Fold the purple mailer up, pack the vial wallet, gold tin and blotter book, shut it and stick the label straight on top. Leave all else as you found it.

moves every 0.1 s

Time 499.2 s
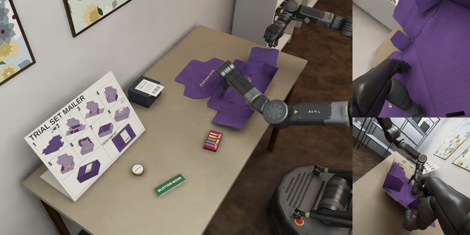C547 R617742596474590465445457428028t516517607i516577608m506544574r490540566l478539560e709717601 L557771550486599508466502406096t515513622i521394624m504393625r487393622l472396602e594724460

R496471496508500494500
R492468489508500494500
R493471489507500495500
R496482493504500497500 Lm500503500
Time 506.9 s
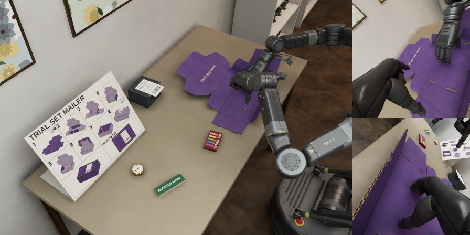C547 R592770554487599509437499423080t514498625i521595625m504593625r488595622l472596607e686720591 L568737507489598519543522413072t515512623i515394624m506456575r490460568l479461562e594724405

L523506486502474502500r500500498l500500498
Rt501512501m500499500 L523506487502473501500
Rt501510501i500495501 L522507487502473501500
Rt501509501i500496500m500501500 L522513487503474503500l500500499
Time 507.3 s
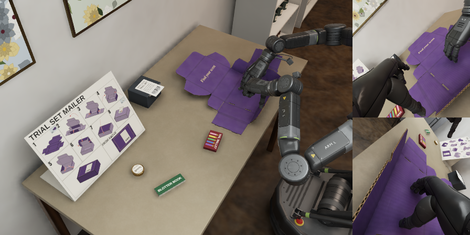C547 R592770554487599509436499423079t514499625i520595626m504591625r488595622l472596607e686720591 L578740500479596517573527437072t515512623i515394624m506456575r490460566l479461560e598730404

Rt501508501 L523521488505475506500
L515534494507483510500
Rt501507501m500501500 L504546503508493513500e528525485
Ri501497500 L495547509506499512500e523517486
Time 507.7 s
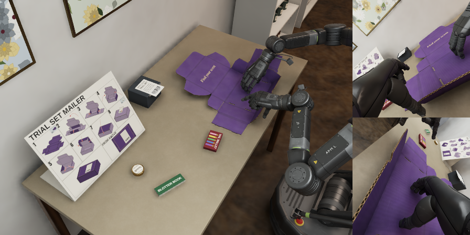C547 R592770554487599509436499423080t514498625i520594625m504592625r488595622l472596607e686720591 L582755499461590522578545456072t515512623i515394624m506456575r490460566l479461560e607742402

Rt502506500 L490537511504500508500e514512494
Ri501498500m500501500 L491522509502500504500
R502511502498499500500t501506501 L496509505
R502511502t501505501
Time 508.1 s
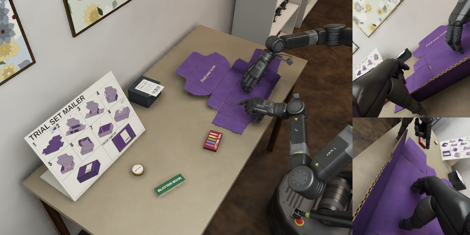C547 R592770554487599509437499423081t514498624i521594625m504593625r488595622l472596607e686721591 L579763502456586525576550458072t515512623i515394624m506456575r490460566l479461560e611745401

Rt501504501m500501500
Ri500499501 L499500501
Rt501503500 L491498504
L482497508
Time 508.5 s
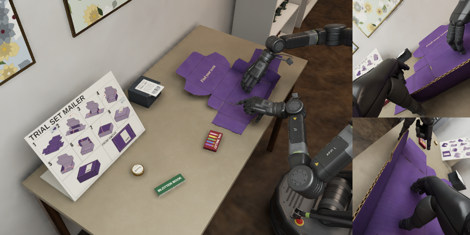C547 R592770554487599509437498423081t514498624i520594626m504593625r488595622l472596607e686721591 L577762502456587525576550458072t515512623i515394624m506456575r490460566l479461560e611745401

Ri501500500 L480496510
L483497509
L485496510
L485496513
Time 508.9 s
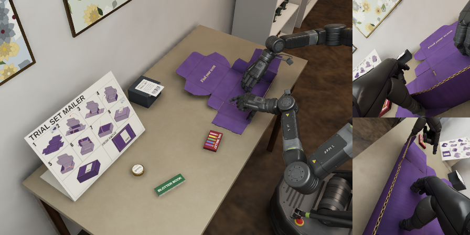C547 R592770554487599509437498423081t514498624i520594625m504593625r488595622l472596607e686721591 L570761506456587524576550458073t515513623i515394624m506456575r490460566l479461560e608744405

L485496519499501498500e489496518
L486497524497503495500
L490499528494505491500t501499500
L495501531493506489500
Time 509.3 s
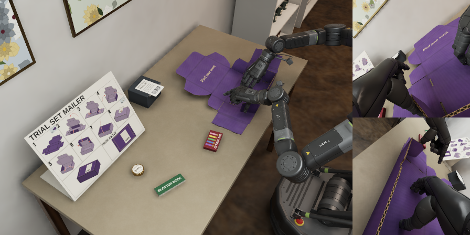C547 R592770554487599509437498423081t514498624i521594625m504593625r488595622l472596607e686721591 L565761516466592521578540451073t515512623i515394624m506456575r490460566l479461560e603742415

L501502532493506489500
L506503531492506489500
L510505528492506489500
Rt501502501 L514506523492505490500
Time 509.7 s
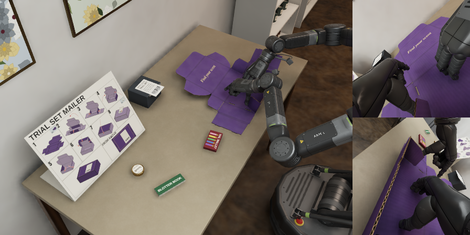C547 R592770554487599508437498423081t514498624i521594625m504593625r488595622l472596607e686721591 L568763528483598513578521441072t515512623i515394624m506456575r490460566l479461560e598740429

L517506518492505491500
L519506515493505492500
L519506511495504493500
L518505507497502496500e501499509
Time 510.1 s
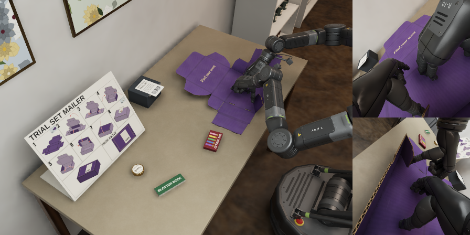C547 R592770554487599508437498423081t514497624i521594625m504593625r488595622l472596607e686721591 L577765534495600505575507434072t515512623i515394624m506456575r490460566l479461560e598739438

L514503502498501498500
L511502501
Rt501503500 L507501500t502499500
Lt502498500
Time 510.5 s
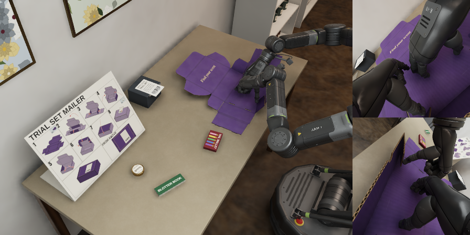C547 R592770554487599508437498423081t514497624i521594625m504593625r488595622l472596607e686720591 L581766534496600504575505434071t515510623i515394624m506456575r490460566l479461560e599739440

Lt502497500
hold
Lt501498501
hold
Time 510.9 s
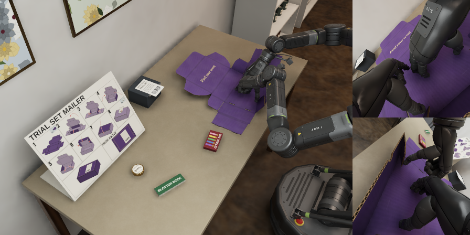C547 R592770554487599508437498423081t514498624i521594625m504593625r488595622l472596607e686720591 L581766534496600504575505434067t517507623i515394624m506456575r490460566l479461560e599739439

L499501500
Lt499500500
hold
L500500500t499501499
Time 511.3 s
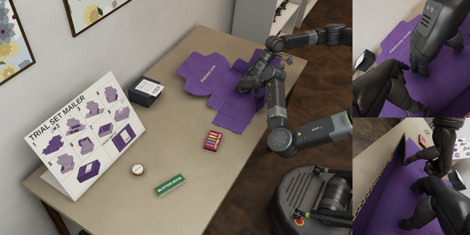C547 R592770554487599508437498423081t514498624i521594625m504593625r488595622l472596607e686720591 L581766534496600504575505434066t516506624i515394624m506456575r490460566l479461560e599740439

Lt500502499
Lt500501499
L499500500t500496502i500502500
L490498499501499501500t500489502i500507502
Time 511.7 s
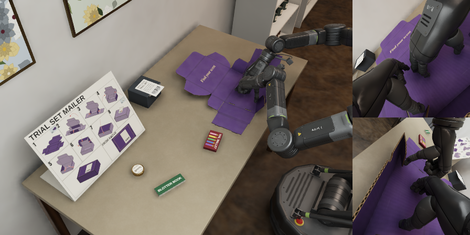C547 R592770554487599508437498423081t514498624i521594625m504593625r488595622l472596607e686720591 L580766534496600504575505434063t515505624i515397625m506456575r490460566l479461560e599740439

L479495498502498502500t500487496i500511501
L472492490505496506500t500490494i500510500
L470490481509494510500t500493488i500507498
L476489473510493512500t500491485i499509490
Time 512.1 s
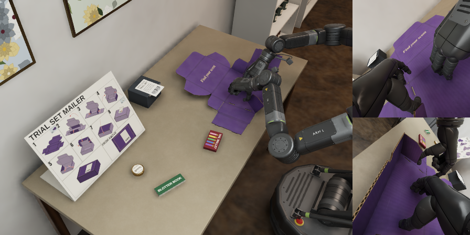C547 R592770554487599508437498423081t514498624i521594625m504593625r488595622l472596607e686720591 L568763528485598512578520441042t516490616i515410625m506456575r490460566l479461560e598739432

L484488469509494512500t500495491i501512483
L491484470507495510500t500495493i501510484
L497480474505497507500t500495497i500501502m500500499r500500499e500494471
L496485486502507504500t500500499i499496504e495487474
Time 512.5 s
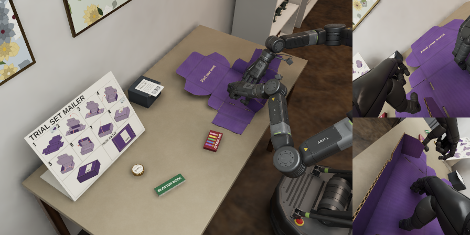C547 R592770554487599509437498423081t514498624i521594625m504593625r488595622l472596607e686720591 L565755516471593520577536447030t516483607i515420614m506456574r490460566l479461560e599739418

L491495497498519502500t500498499i501504496e491481477
L487501503496526501500t500493499i502512489m501500498r500499498l500499498e489476480
L487502505497528501500t500500499i500499498m500500501r500500501l500499500e489474484
L486502505498528502500t500502500i499498500r500500501l500500501
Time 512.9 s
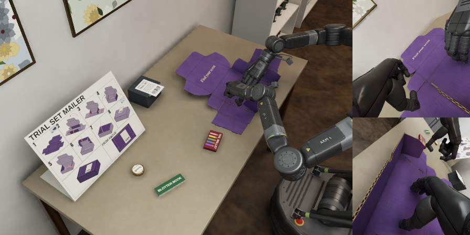C547 R592770554487599509437498423081t514498624i521594625m504593625r488595622l472596607e686720591 L560756517477594526550534421025t516480606i516425609m506456574r490460565l479460559e595730409

L485503505498528503500i499496500
L484504506499526505500i500500498
L483505506500524507500
L482506506501522508500
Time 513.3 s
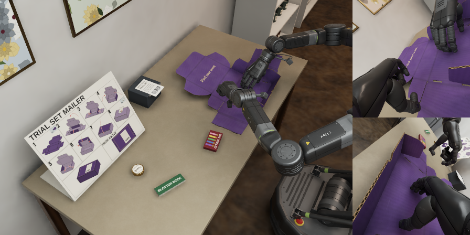C547 R592770554487599509437498423081t514498624i521594625m504593625r488595622l472596607e686720591 L553758519480593532515535407028t516483607i516423607m506456575r490460566l479461560e591720408

L481507505502520509500
L481509506503519511500
L480511506504519513500e505524519
L479514506505520515500e509530525
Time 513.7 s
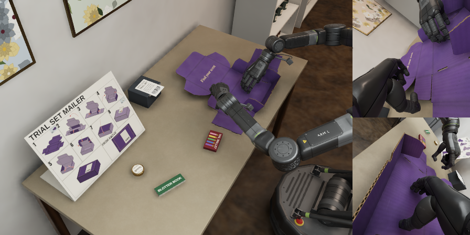C547 R592770554487599508437498423081t514498624i521594625m504593625r488595622l472596607e686721591 L545761521476588540486538409029t516483607i516423607m506456575r490460566l479461560e590723414

L477516506507520517500
L477515506507519517500
L486511504505513511500
L495503503502505505500
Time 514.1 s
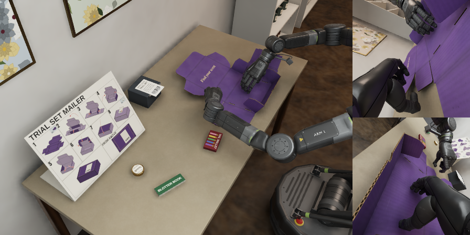C547 R592770554487599508437498423081t515498624i521594625m504593625r488595622l472596607e686720591 L536766524471578556455540420029t516483607i516423607m506456575r490460566l479461560e593731427

hold
L500499500
hold
hold
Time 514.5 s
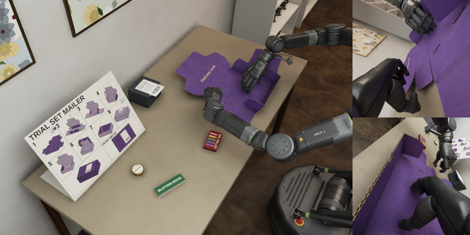C547 R592770554487599508437498423081t514498624i521594625m504593625r488595622l472596607e686720591 L536766523470578556455540420029t516483607i516423607m506456575r490460566l479461560e593731427

L499509503496497502500
L498516505492495504500
L499515507494496503500
L500509508
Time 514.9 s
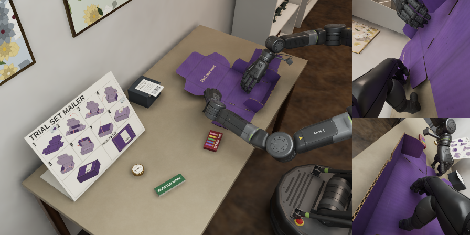C547 R592770554487599508437498423081t514498624i521594625m504593625r488595622l472596607e686720591 L535772525465580548458532415029t516483607i516423607m506456575r490460566l479461560e593731428

L503506508
L504502507
L505501505
L504500504
